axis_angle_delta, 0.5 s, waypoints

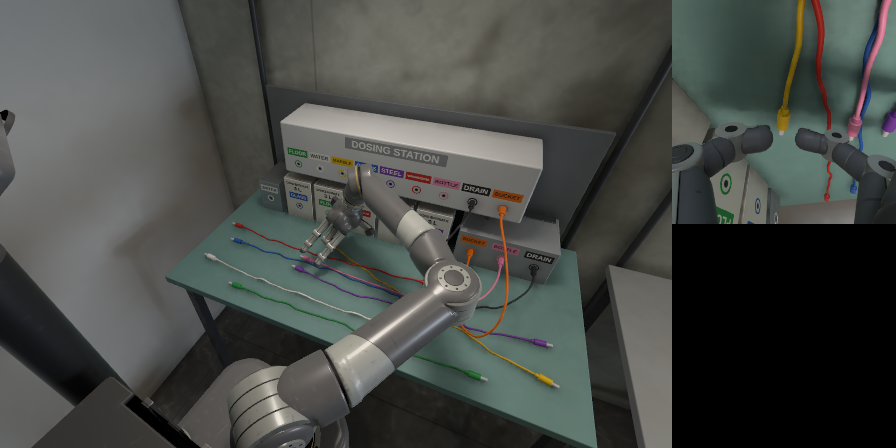R 648 225 870, 3 34 -94, -98 20 4, 20, tips 0 -23 158, 30 125 157, 0 21 160, -30 125 157. Base. Camera -73 -213 1648, 65 40 -65, 50 -86 -2

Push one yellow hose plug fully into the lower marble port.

position: -0.3 -0.2 -1.7; rotation: 0.04 -0.01 1.00 0.4; thumb: 0.0 -0.1 0.0; index: 0.0 -0.1 0.0; middle: 0.0 0.0 0.0; ring: 0.0 -0.1 0.0
base: 0.0 0.0 0.0
